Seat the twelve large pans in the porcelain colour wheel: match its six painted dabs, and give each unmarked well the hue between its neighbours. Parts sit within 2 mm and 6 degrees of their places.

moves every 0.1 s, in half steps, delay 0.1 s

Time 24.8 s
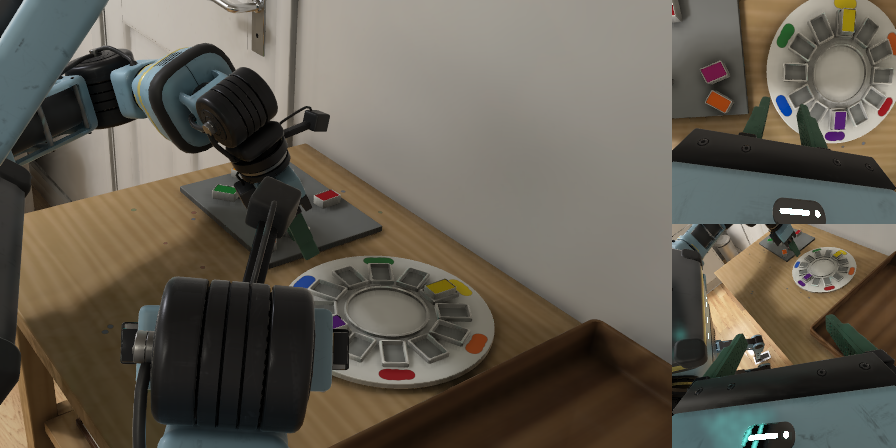C530 R483599378492560580600502509110e480630291 L494648494539591514536500407039e420617539

L466500590499518502500
L466502590499518502500
L466506588502518501505
L466510588502518501500
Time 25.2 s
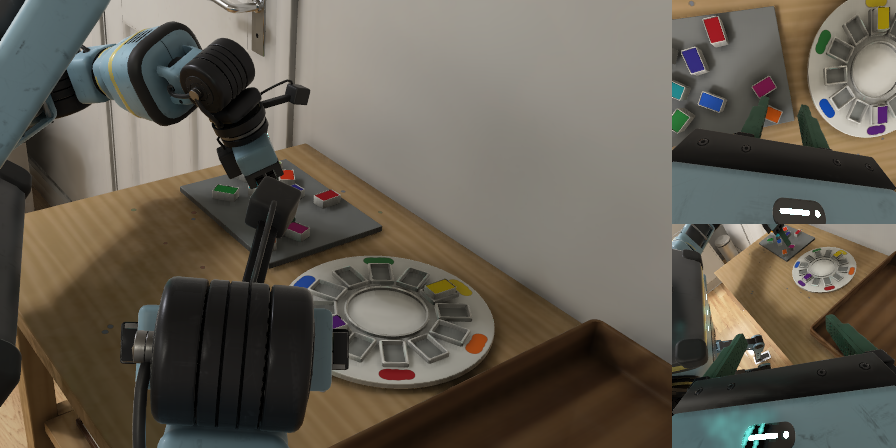C530 R483599378492560580600502509110e480630291 L485648516540591508521499402047e395618548

L468512584500516500503
L470514574500514500500
L478516558502512501500
L487516538502508501500
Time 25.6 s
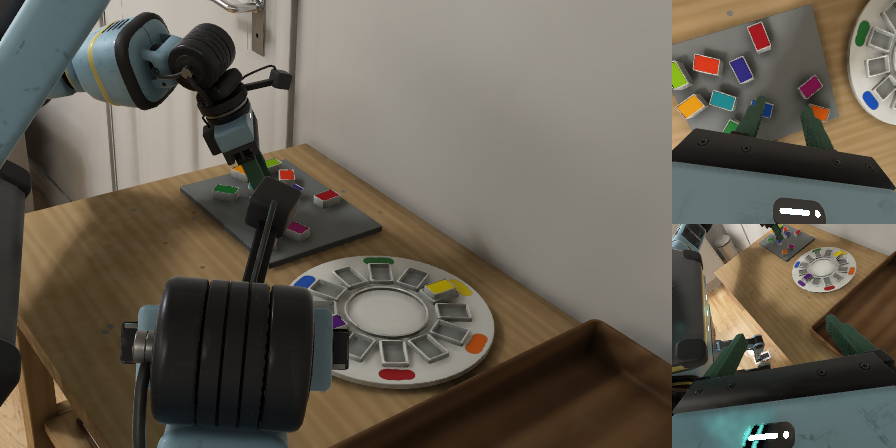C530 R483599378492560580600502509110e480630291 L479650532540591504510500400050e384619549

L492512523499504502500
L496506509500502500500
hold
hold
